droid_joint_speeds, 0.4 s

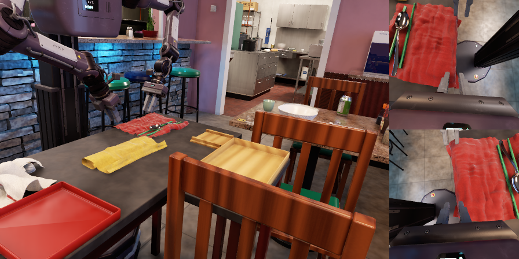R joints 52 38 -116 123 -22 -38 -130, 181 27 27, 0 50 -87, 100 0 0, 22. L joints 53 89 -118 126 -21 -4 -164, 187 222 29, 1 -50 -87, -100 -1 0, 22. Torso joints 809. Base. Camera 987 -743 379, -47 82 -33, 85 52 8

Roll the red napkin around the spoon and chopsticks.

[0.02, 0.01, 0.01, 0.03, -0.03, -0.01, 0.03, 0.80, 0.01, 0.02, 0.01, 0.02, -0.02, 0.00, 0.00, 0.80, 0.000, 0.000, 0.000, 0.000]
